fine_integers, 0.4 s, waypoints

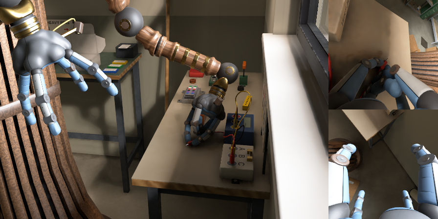R 478 -226 1179, 27 21 -94, 49 -87 -5, 195, tips 0 -110 179, 109 0 179, 0 109 179, -109 0 179. L 530 265 866, -14 -69 -71, -14 -69 71, 0, tips 0 -27 137, 13 1 179, 0 24 95, -14 2 180. Camera 1108 -756 1507, -52 75 -40, 83 55 -4
47844,-22602,117915,-28701,-7372,-4868,19540,0,-10959,17893,10939,2,17899,0,10940,17898,-10941,2,17898,52972,26516,86617,23449,-2378,-948,0,0,-2665,13716,1310,144,17939,0,2422,9467,-1412,196,17985

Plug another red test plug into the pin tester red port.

47840,-22556,117914,-28706,-7372,-4860,19540,0,-10955,17894,10935,2,17900,0,10935,17900,-10935,2,17901,52886,26414,86035,23461,-2366,-959,0,0,-3406,12159,110,-14,17206,0,2366,10643,-92,-59,17250
